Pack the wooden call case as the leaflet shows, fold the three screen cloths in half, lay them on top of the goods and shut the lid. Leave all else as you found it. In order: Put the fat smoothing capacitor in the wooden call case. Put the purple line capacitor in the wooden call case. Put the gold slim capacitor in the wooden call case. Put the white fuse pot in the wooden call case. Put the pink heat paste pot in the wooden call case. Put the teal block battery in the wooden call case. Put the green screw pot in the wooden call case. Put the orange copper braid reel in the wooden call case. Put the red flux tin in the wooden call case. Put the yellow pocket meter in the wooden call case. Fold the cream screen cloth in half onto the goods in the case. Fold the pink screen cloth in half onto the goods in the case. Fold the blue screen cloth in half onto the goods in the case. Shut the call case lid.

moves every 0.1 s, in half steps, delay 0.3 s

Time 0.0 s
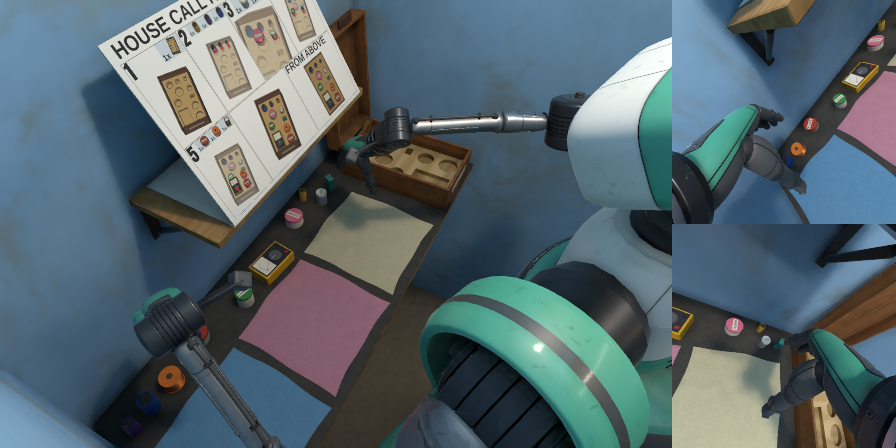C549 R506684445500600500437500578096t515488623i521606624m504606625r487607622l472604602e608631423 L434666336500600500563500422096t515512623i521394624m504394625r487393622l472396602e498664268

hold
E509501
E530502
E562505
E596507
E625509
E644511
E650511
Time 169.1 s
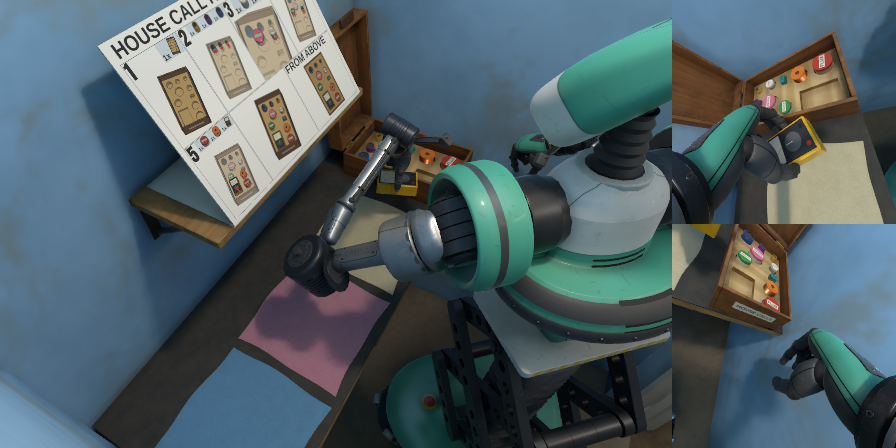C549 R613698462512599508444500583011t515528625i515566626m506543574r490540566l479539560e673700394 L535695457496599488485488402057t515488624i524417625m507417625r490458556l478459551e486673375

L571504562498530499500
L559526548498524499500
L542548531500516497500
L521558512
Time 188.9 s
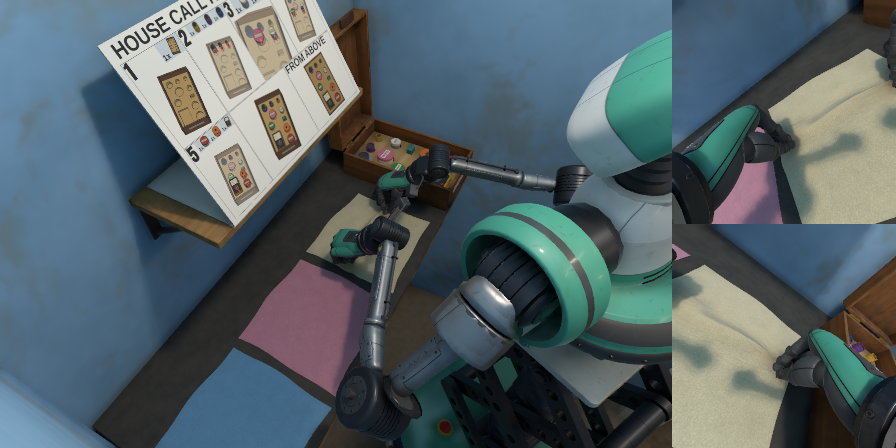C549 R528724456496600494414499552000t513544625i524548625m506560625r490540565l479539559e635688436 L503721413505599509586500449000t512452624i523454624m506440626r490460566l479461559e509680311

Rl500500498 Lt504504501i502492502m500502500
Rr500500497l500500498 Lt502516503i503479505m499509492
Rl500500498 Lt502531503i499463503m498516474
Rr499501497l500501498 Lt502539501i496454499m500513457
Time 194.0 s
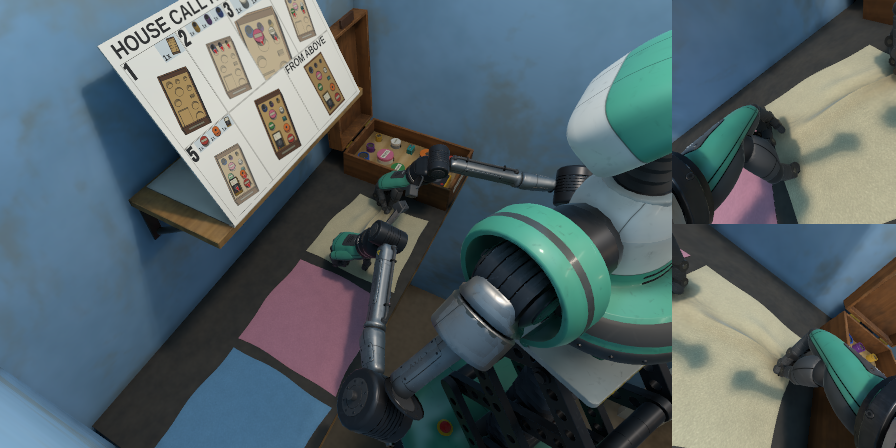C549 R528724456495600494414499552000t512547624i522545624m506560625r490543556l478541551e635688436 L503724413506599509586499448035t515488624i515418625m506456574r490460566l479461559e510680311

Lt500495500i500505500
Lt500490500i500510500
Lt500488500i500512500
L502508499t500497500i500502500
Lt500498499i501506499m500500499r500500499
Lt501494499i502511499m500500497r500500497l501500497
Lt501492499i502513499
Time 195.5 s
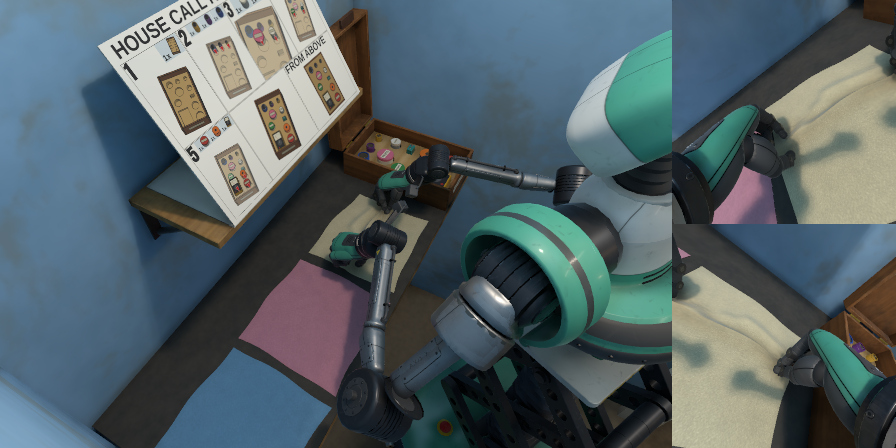C549 R528724456495600494414499552000t512547624i522545624m506560625r490543556l478541551e635688436 L503725413506599509586499448010t516469622i516432624m506456568r491460560l479461554e510680311

Lt500493499i501507499m500500497r500500497
Lt499507501i499496501m500500502r500500502l500500502
Lm500500505r500500502
Lr500500502
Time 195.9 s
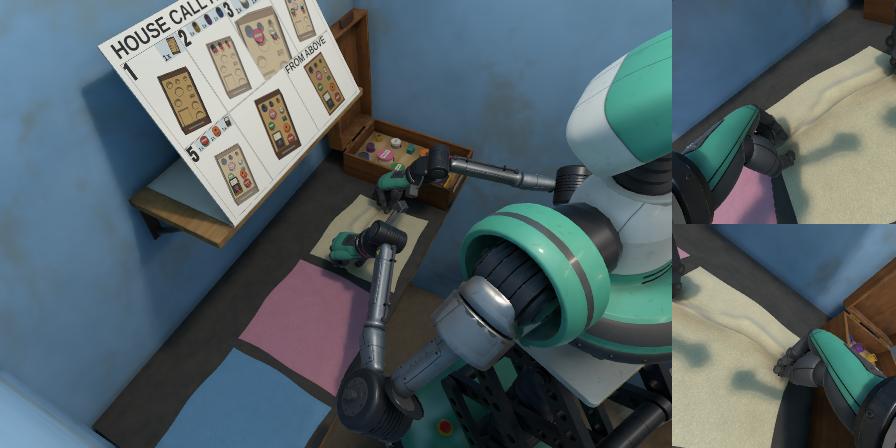C549 R528724456495600494414499552000t512547624i522545624m506560625r490543556l478541551e635688436 L503725413506599509586499448007t516468623i516435624m506457570r490460563l479460557e510680311

Lr500500502l500500502
Lt500501501
L500502500501500502500l500501501
L500504500i499498501
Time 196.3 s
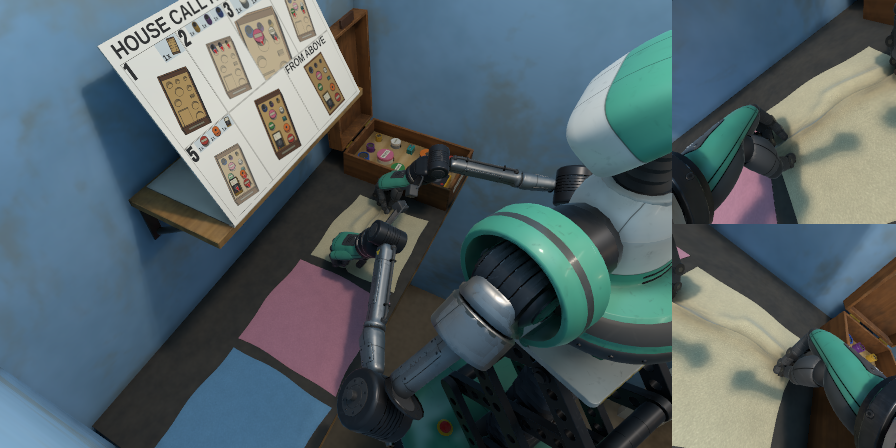C549 R528724456495600494414499552000t512547624i522545624m506560625r490543556l478541551e635688436 L503724413506599509586499448013t515473624i515433625m506457574r490460564l479460558e510680311

hold
L500506500
hold
Lt501500500
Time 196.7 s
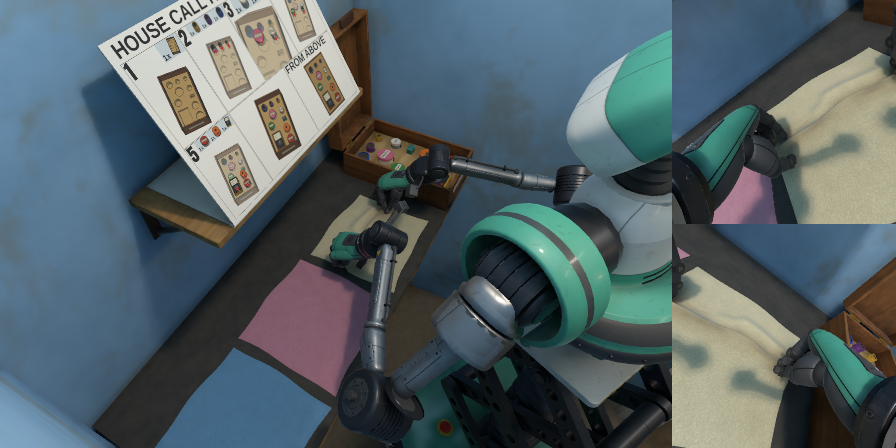C549 R528724456495600494414499552000t512547624i522545624m506560625r490543556l478541551e635688436 L503724413505599510586500448015t514474625i515431626m506457574r490460566l478461560e510680311

hold
Lt501498500i500502500
L499508498t501494500i501506500
L497512500
L496514501t501498500i501507500
L497514502i500509499
L495514503t500497499i500509499
Lt501492498i501506498
L497514500t502481496i503515495m500500498r500500499l501500498
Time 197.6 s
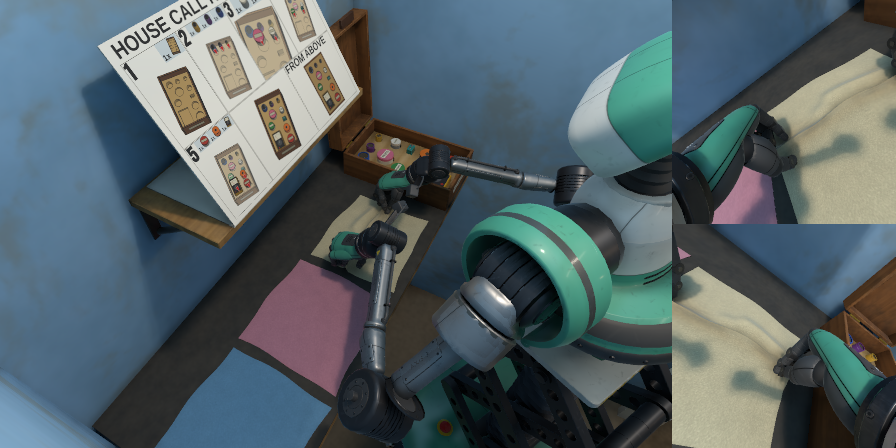C549 R528724455495600494414499552000t512547624i522545624m506560625r490543556l478541551e635688436 L503724413505599510586501448016t515476625i515435627m506457574r490460566l478461560e510680311

L497514500t503470492i504523491m500500497r500500497
Lt504467490i504522490m500500497l501500497
Li502512494m500500497r500500497
Lm500500497r500500497l501500497
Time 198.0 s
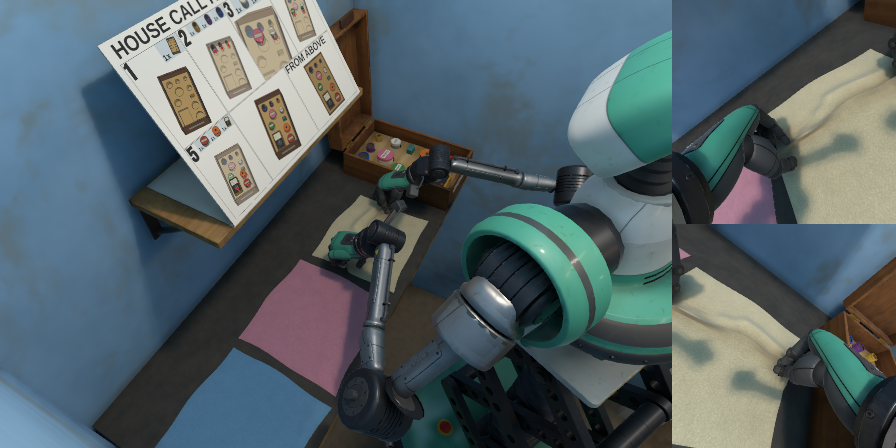C549 R528724455495600494414499552000t512547624i522545624m506560625r490543556l478541551e635688436 L502724414506599510586500448013t514478625i516443624m506457574r490460565l479461559e510681311

Li501510495m500500497
Lt502476491i500511495m500500497r500500497l500500498
Lm500500497l500500498
Lt502475491i500512494m500500497r500499497l500499498
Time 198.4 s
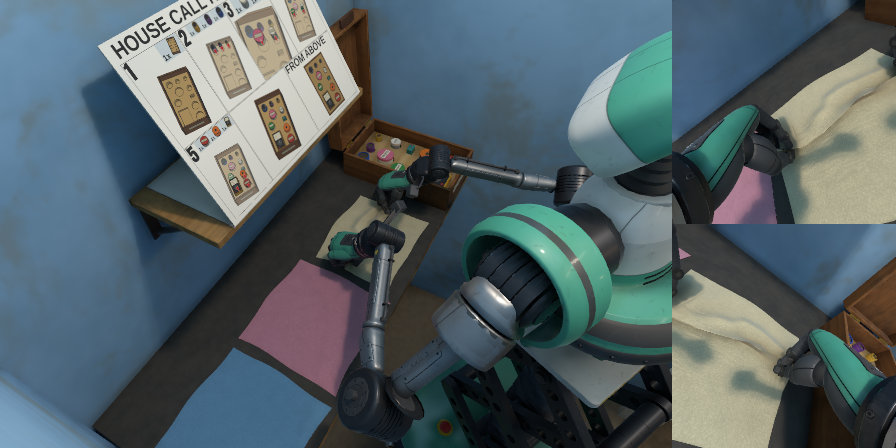C549 R528724455495600494414499552000t512547624i522545624m506559625r490543556l478541551e635688436 L502725414506599509586500448000t516467624i521455621m506457569r491460561l479461555e510681311

Lm500500497l500499498
R498500501 Lt504474490r499499498
R498498501 L496508501i502513493m500499498r499499499l500499499
R498494501 L496504501t503474490
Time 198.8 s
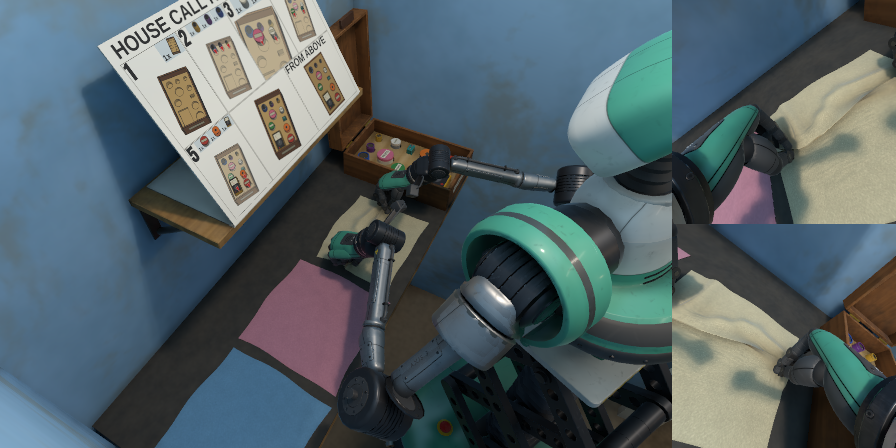C549 R528724456495600494414499552000t512547624i522545624m506559625r490543556l478541551e635688436 L502725414506599510586500448000t514467624i518455621m506457566r491460559l479461553e510681311

R498490501 L497498500t503474490m500499499r500499499l500499499
R498486501 L499492498r500499499l500499499
R500482500 L500486497t504474490i503514493r500499499
R500478500 L502480499r500499499
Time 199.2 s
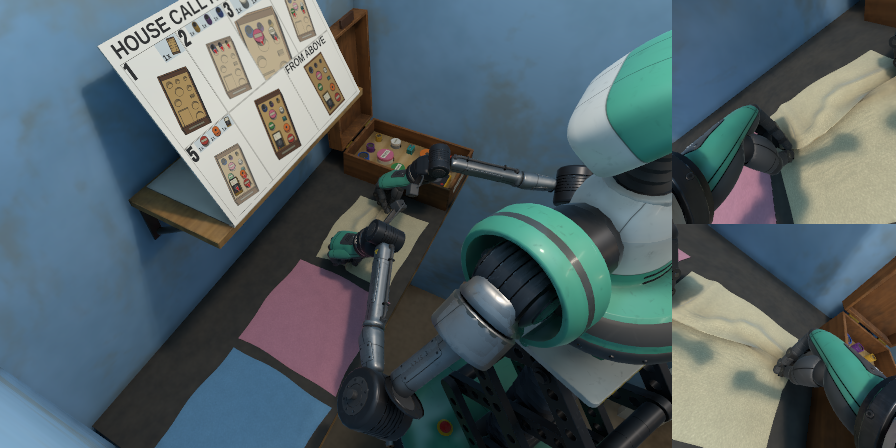C549 R528723456495600494414499552000t512547624i522545624m506559625r490543556l478541551e635688436 L502725414506599509586500448000t514467624i518455621m506456563r490459557l479459552e510681311

R501474502 L502474499i503515493
R501472502 L502470499t506480492i503515492
R500472500 L502468499i503515492
R500474500 L502472499t505501502i498493503m500501511r500502511l501503509
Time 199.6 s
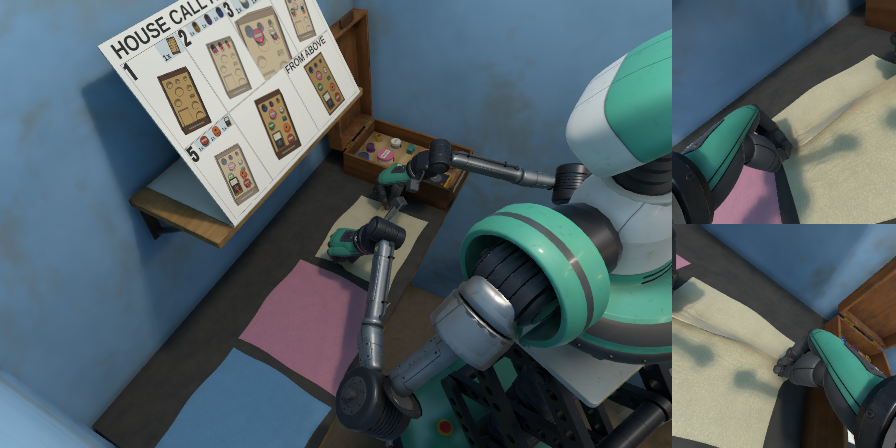C549 R528719456495600494414499552000t512547624i522545624m506559625r490543556l478541551e635687437 L502721414506599509586500448000t511459622i518455622m506455563r490457556l478458551e509680311

Lt506499502i499494503
Lm500500509
L500500500t504496499i500499500r500500502
R500498500 Lt504486495i502512495m500500499r500500498l500499499
